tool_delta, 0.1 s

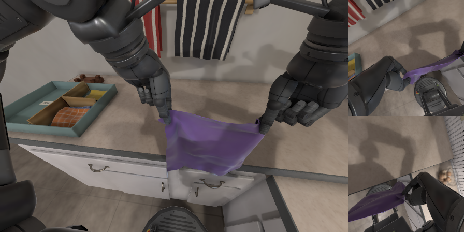R 174 179 157, -37 90 -25, 78 44 44, 0, tips 5 46 121, 17 50 124, 7 45 63, -10 43 56, -22 42 51. L -15 178 180, 20 92 -33, -12 -31 -94, 0, tips 16 -41 123, 17 -54 124, 6 -45 63, -10 -43 56, -22 -42 51. Base. Head 8 42. Camera 430, 0 69 72, 100 1 0

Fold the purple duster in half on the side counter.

R500500500t511504500i501494498m500499501r500500500l500500500 L500500500t500491497i501507497m500500500r500500500l501501501 B500500500
